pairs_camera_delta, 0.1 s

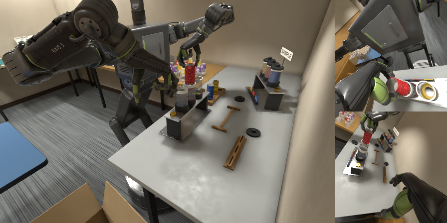R -35 -43 468, 5 85 52, 89 -28 37, 77, tips 15 1 124, 24 92 125, 6 93 126, -10 40 66, -21 39 59. L 103 -224 806, 8 87 49, 99 -1 -13, 41, tips 15 -16 124, 24 -70 125, 6 -73 125, -10 -43 56, -22 -42 51. Base. Camera 573, -6 -85 -53

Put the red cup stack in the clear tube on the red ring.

R: position x=+0 y=+0 z=+0 grip=-1 thumb thumb_x=+0 thumb_y=+0 thumb_z=+0 index index_x=+0 index_y=+0 index_z=+0 middle middle_x=+0 middle_y=+0 middle_z=+0 ring ring_x=+0 ring_y=+0 ring_z=+0 little little_x=+0 little_y=+0 little_z=+0 | L: position x=+1 y=+8 z=+6 rotation rx=+0.4 ry=-0.3 rz=+0.3 grip=-15 thumb thumb_x=+0 thumb_y=-9 thumb_z=-1 index index_x=+0 index_y=+4 index_z=-1 middle middle_x=+1 middle_y=+6 middle_z=-2 ring ring_x=+0 ring_y=+0 ring_z=+0 little little_x=+0 little_y=+0 little_z=+0 | base forward=+0 left=+0 turn_left=+0.0
